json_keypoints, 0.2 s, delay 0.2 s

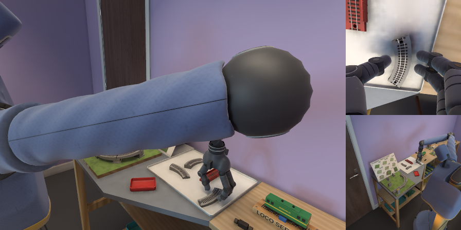R 691 -412 43, 7 0 -100, 8 -100 1, 47, tips 0 -35 176, 15 34 178, -15 34 178. Camera 98 -824 566, 63 72 -29, 76 -66 2
{"arm": {"points": [683.2, -411.5, 163.2, 688.7, -378.4, 43.3, 693.8, -444.8, 43.7], "thumb": [0.0, -35.3, 176.3], "index": [15.2, 34.1, 177.7], "middle": [-15.2, 33.5, 178.1]}}

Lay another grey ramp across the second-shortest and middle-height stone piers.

{"arm": {"points": [682.8, -412.0, 147.4, 688.4, -378.8, 27.5, 693.4, -445.3, 27.9], "thumb": [0.0, -34.8, 176.3], "index": [15.2, 33.5, 177.5], "middle": [-15.2, 33.4, 178.0]}}
